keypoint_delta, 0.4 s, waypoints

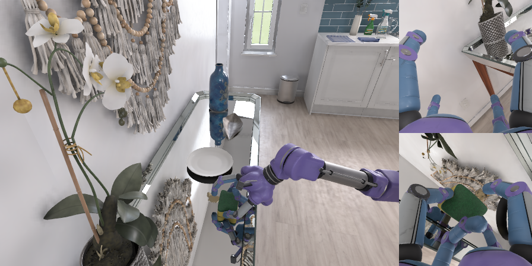R 84 626 539, -62 77 14, 24 1 97, 77, tips 0 -48 180, 61 0 179, 1 49 180, 25 0 113. L -61 560 -86, -73 7 68, 62 -35 70, 195, tips 0 110 179, 110 0 179, 0 -110 179, -110 0 179. Camera 1466, -2 54 84, 100 3 0

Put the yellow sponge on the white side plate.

R474500525505501516497501486t500503499i500500500m499497499r500500500 L500500500
